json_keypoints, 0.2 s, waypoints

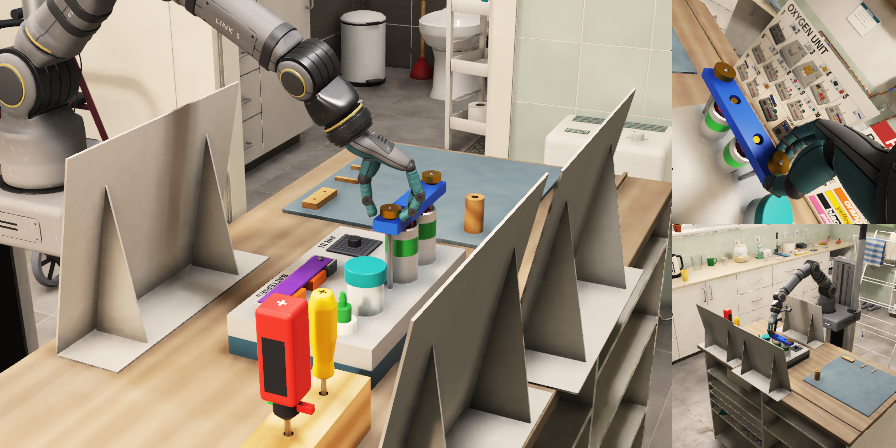R 626 29 176, -2 -1 -100, 96 27 -2, 31, tips 12 17 104, 20 62 105, 5 60 105. Base. Camera 1129 -1123 689, -42 82 -39, 89 45 -1
{"arm": {"points": [627.5, 30.7, 295.8, 601.0, 22.3, 176.3, 650.3, 36.4, 175.4], "thumb": [12.2, 17.4, 104.2], "index": [20.1, 62.4, 105.2], "middle": [5.4, 60.1, 104.8]}, "base": [0.0, 0.0, 0.000]}

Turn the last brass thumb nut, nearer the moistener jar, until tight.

{"arm": {"points": [627.0, 29.3, 299.3, 605.1, 15.4, 179.4, 648.4, 42.8, 179.3], "thumb": [12.0, 17.1, 104.4], "index": [20.0, 59.8, 104.9], "middle": [5.4, 62.1, 105.8]}, "base": [-0.1, 0.0, 0.000]}
